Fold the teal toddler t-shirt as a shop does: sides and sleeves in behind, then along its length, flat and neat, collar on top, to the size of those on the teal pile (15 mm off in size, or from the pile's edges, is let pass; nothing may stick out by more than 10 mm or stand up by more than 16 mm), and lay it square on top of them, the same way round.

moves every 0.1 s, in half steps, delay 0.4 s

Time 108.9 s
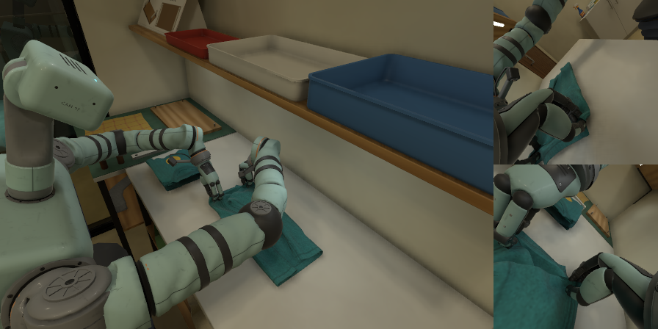C536 R498652432501600498455502589003t513534602i518548603m504551604e503603341 L471652417508599491433512574004t513466602i518451603m504449604e386626460

R500498496 Lt501494498i500505498m500502499
Rt501507498 Lt501493498m500503499
hold
Ri500494498
Rm500497500 Li499505499
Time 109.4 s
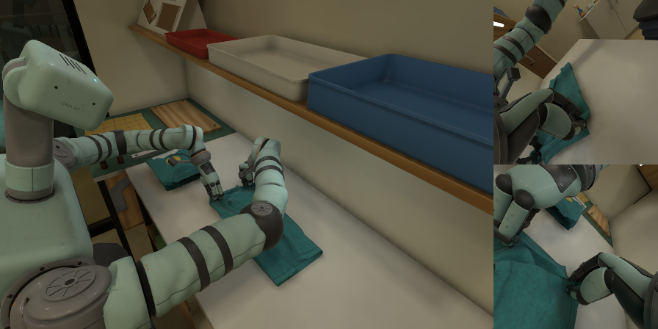C536 R498652432501600498455502589002t513534602i517548604m504550604e503603340 L471652417508599491433512574002t513466602i518452604m504451604e386626460

hold
Rt501507497i500493498 Li499506498
Rt501508497m500497499 Lm500503500
Lt501493497
hold
L502498497t501492497i500506498m500503499
R501492494i499493498 L503494495
R504486490 L502488492
R505482489i499493497 L504484490501500498500
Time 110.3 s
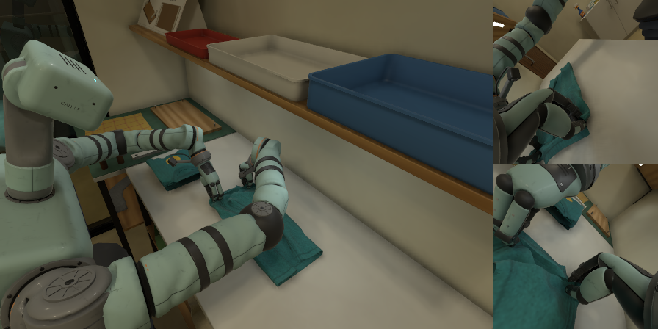C536 R498652432501600498455502589001t514534603i518547605m504548605e503603340 L471652417508599491433512574001t513465603i517452604m504452604e386626460

R503480488t501509497i499493497m500497499 L505480489
R503476488 L504476486501500498500
R505474484502498501500 L505474484502500497500
R508472484503498502500 L508474484
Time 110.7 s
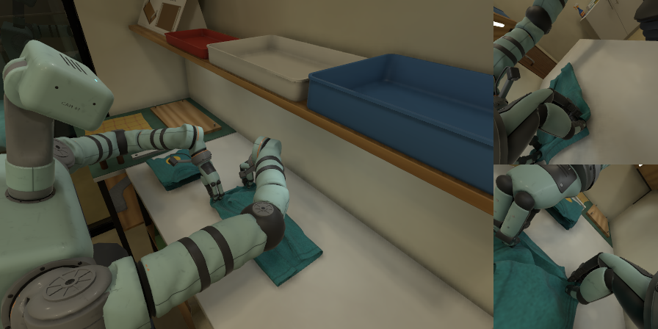C536 R499651431501600498455502589001t513534603i518547605m504548604e504602339 L472651416508599491433512574001t513465603i517452604m504452604e387625460

R509472482503498502500 L511470483502500497500
R510470480505496503500 L510468480502500497500
R511466479505496503500 L511466479502500497500
R510464476505496503500 L512466477502500497500
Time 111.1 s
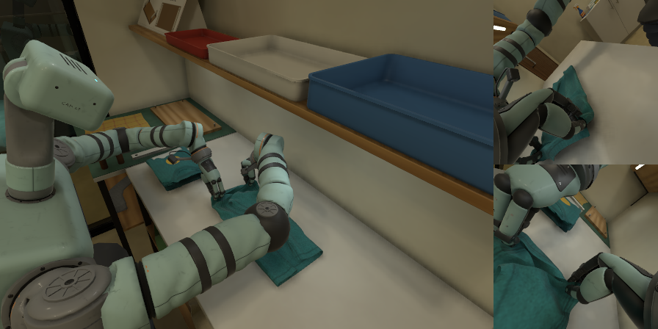C536 R500646428500600499454501589001t513534603i517547605m503547605e507599336 L473646413510599493434512574000t513465603i517452604m504452604e390623460

R513464475505496503500 L513464475503500495500
R514464473508494502500 L515462472503500495500
R515462472507494504500 L516462470502500497500
R516462470507494504500 L517462468502500497500
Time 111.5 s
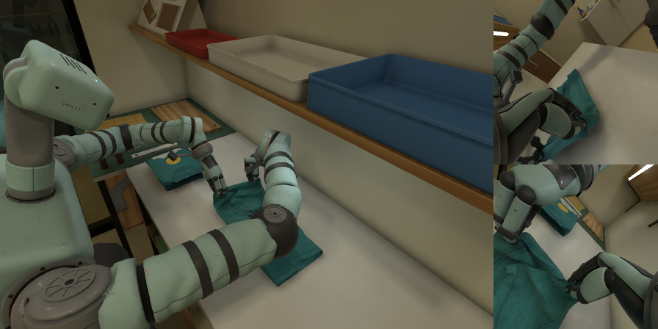C536 R503640425499600502452497588001t513534603i517547605m503547605e510597331 L476640410512599494434512574000t513465603i517452604m504452604e395620460

R517464468509494505500 L517462468502500497500
R518464467509492505500 L517464466502500497500
R519466465509492505500 L519464465502500497500
R519470465509494505500 L520468463502500497500
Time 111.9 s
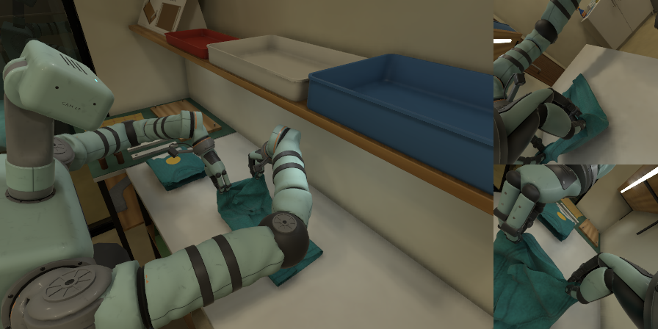C536 R506632419496600508449491586001t513534603i517547605m503547605e513595324 L480632404515599496434513574000t513465603i517452604m504452604e402615459

R520472463509494505500 L521470462502500497500
R521474462509492505500 L522474460
R521480462509492505500 L522478460501500498500
R521484462507494504500 L522482460503502499500e541494471
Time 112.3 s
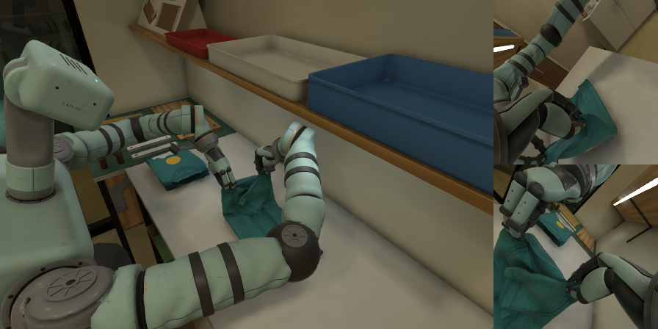C536 R511625413492599514445484582000t513534603i517547605m503547605e515595317 L485625397517598498434513574000t513465603i517452604m504452604e410610456

R522488460507494504500 L523488458504502500500
R522494460507494504500 L523494458507502504500
R521498462507494504500 L523498458507502507500
R521502462505496503500 L525502459507502507500
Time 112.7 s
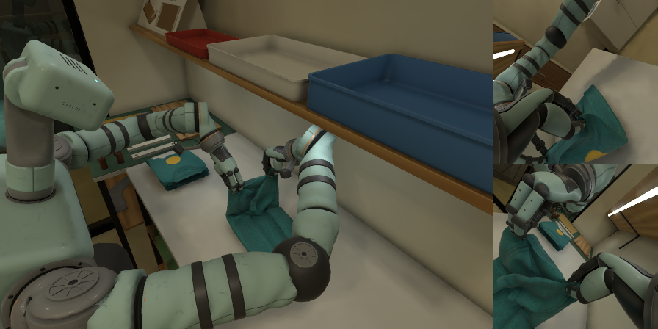C536 R515621406487597519442477578000t513534603i517547605m503547605e517595311 L489620389518598499435513575000t513465603i517452604m504452604e417607453

R520508463503498502500i500492497 L522506460507502507500
R520512463502498501500 L521510462509504508500
R519516465 L521516462509504508500
R518520467 L521520462508504510500
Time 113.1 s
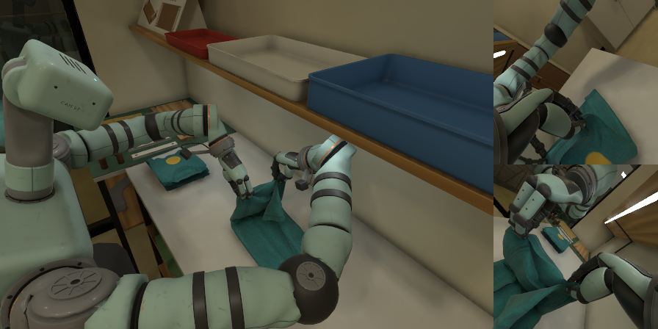C536 R521620396483595525439470574000t513534603i517547605m503547605e518597303 L496620379514599504436506576000t513465603i517452604m504452604e429602443

R517522468 L521522466508504510500
R516524470 L520524468508504510500
R515524472 L517524468508504510500
R515526472 L516526470505504510500
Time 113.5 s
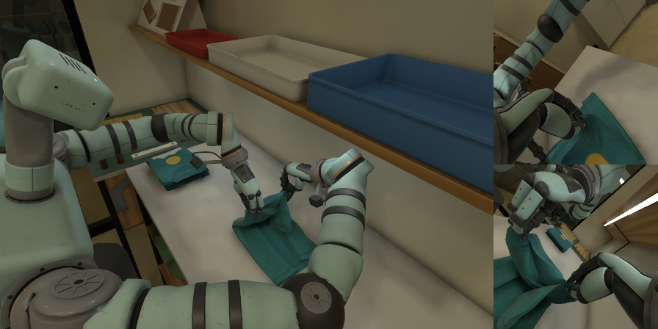C536 R526623389482595526439469572000t514534603i517547605m503547605e518599297 L501623371507599510438496578000t513465603i517452604m504453604e437600434

R513526475 L515528472505504510500
R510526476 L514526473506502509500
R509526477 L512526477505502508500
R510526480 L511526479505504508500
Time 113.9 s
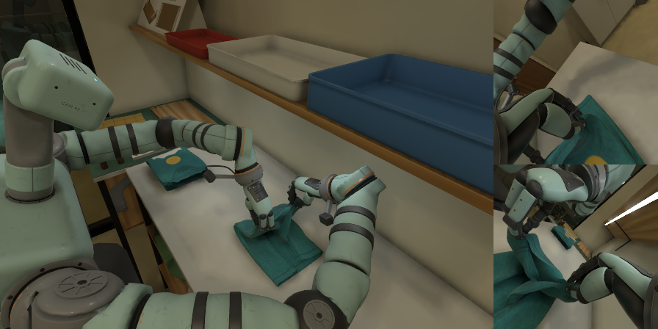C536 R530629382482595526439469573000t514534603i517547605m503547605e518601292 L506629364498599516441486580000t513465603i517452604m504453604e443599423

R508524484 L510524480505504508500
R508522484 L509522482503502507500
R507520485 L508522484501502506500
R503518488 L507520485502502504500
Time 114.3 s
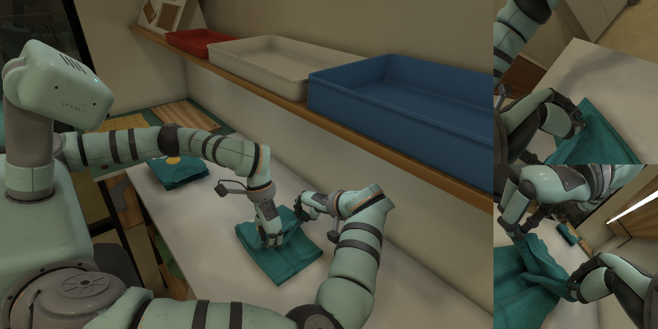C536 R534636377482595526439469573000t514534603i517547605m503547605e518604289 L509636358491597520445478580000t513465603i517452604m504453604e447600414

R503516488 L506516487502502504500
R504514490 L504514490502502504500
R502512492 L502512492
R502510492 L502510492
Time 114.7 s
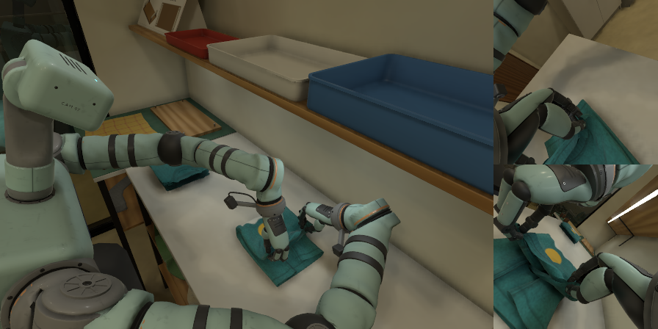C536 R536642373482595526439469573000t514534603i517547605m503547605e517606288 L512642354486596523448473581000t513465603i517452604m504453604e449602406

R500508493 L501508494500500500500
R498504496 L498504496
hold
hold
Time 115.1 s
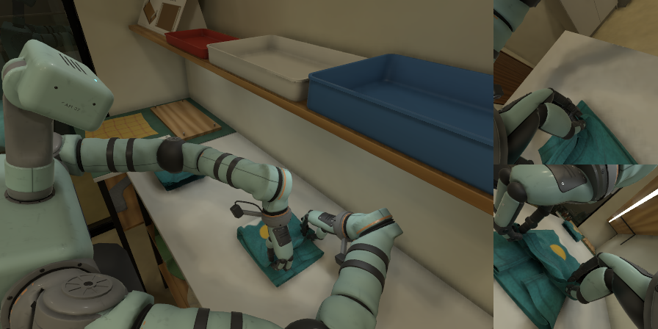C536 R537645371482595526439469573000t514534603i517547605m503547605e517607287 L513645352484596524449471581000t513465603i517452604m504453604e450602402

hold
hold
hold
R496496502 L493496503
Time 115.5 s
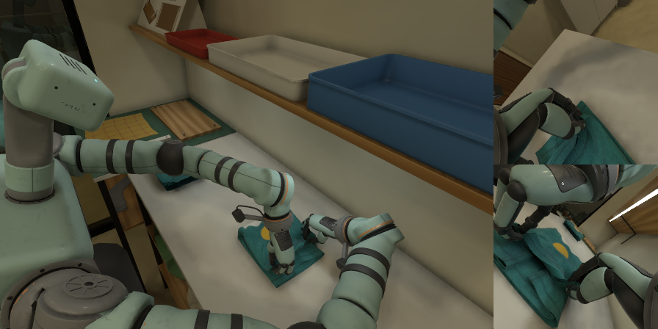C536 R538647370482595526439469573000t514534603i517547605m503547605e517608287 L514647351483596524449471581000t513465603i517452604m504453604e450603400

R493496503
L496496502
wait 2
R496490502 L493492503498500499500
R494484506 L491486506
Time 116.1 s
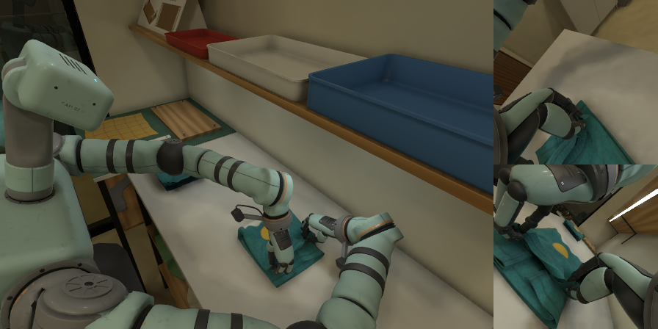C536 R537647371482595525439469573000t514534603i517547605m503547605e517608287 L514647352483596524449471581000t513465603i517452604m504453604e450603401

R492480509 L490480508499500497500
R490480508 L491478511500498496500
R489478510 L488478512498498496500
R488474512 L488476512498500496500
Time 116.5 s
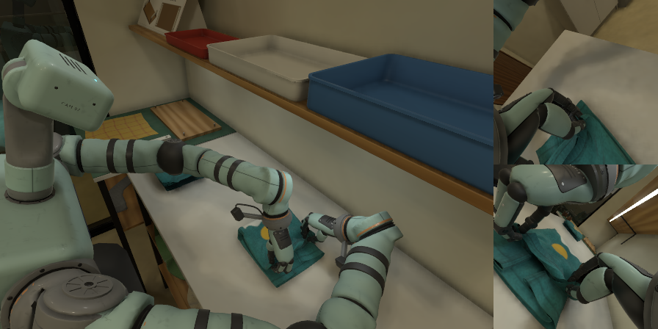C536 R537645371482595525439469573000t514534603i517547605m503547605e517607287 L513646352484596524449471581000t513465603i517452604m504453604e450603403

R487472513 L490472513499500494500
R490470513 L489470514
R489468514 L486468515499498494500
R486468515 L486468515497498493500
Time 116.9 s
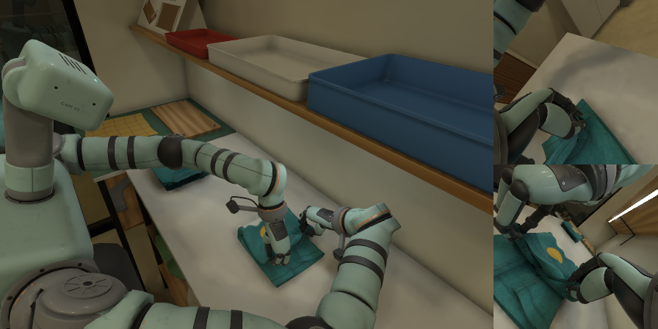C536 R536641374482595525439469573000t514534603i517547605m503547605e518606288 L512642355487596523448474581000t513465603i517452604m504453604e449602408

R486466515 L487466518497500493500
R487460518 L486462519497500493500
R484458518 L484458518498498492500
R485460517 L484460518498498492500
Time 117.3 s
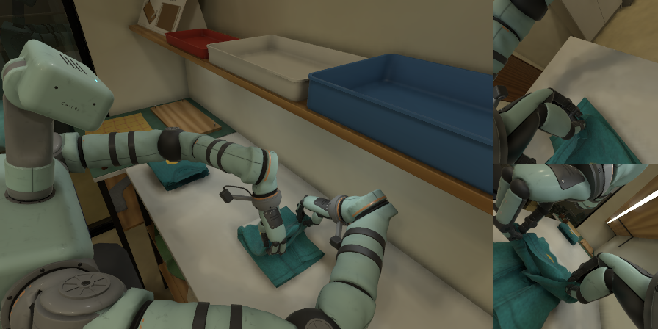C536 R534635377482595525439469573000t514534603i517547605m503547605e518603290 L510635358491597521446477581000t513465603i517452604m504453604e447599414

R489468514 L487468513498500492500
R492478509 L492480509497500493500
R498494499 L497494501495498497500
R504506490 L504506490
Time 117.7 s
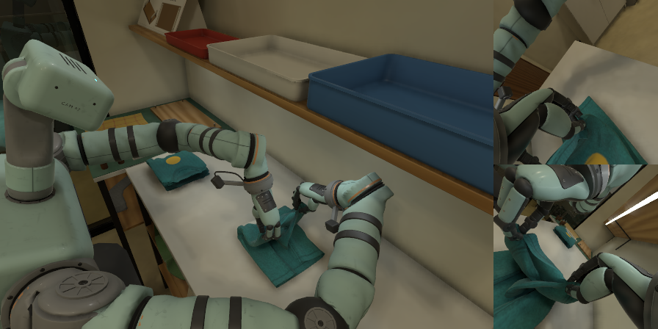C536 R531627381482595525438469573000t514534603i517547605m503547605e518600292 L507627362497598520444482581000t513465603i517452604m504453604e445596421

R508516484 L509516482496500500500
R509522477 L511520479496500500500
R509524477 L512524477496498500500
R509526477 L514526478496498500500
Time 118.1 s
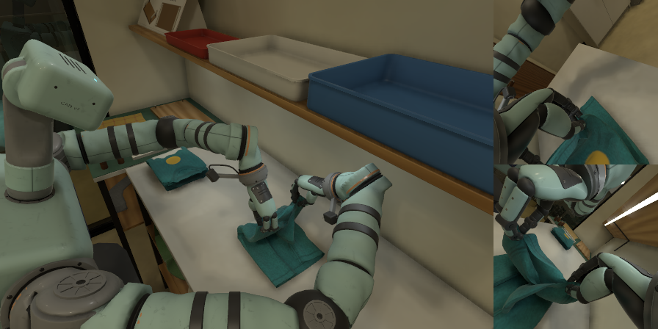C536 R531626381482595525439469573000t514534603i517547605m503547605e518599293 L507626362500599517443486581000t513465603i517452604m504453604e444597423

R510524480 L511526479496500500500
R509522482 L509522482496500500500
R508522484 L508522484496500500500
R508522484 L508522484
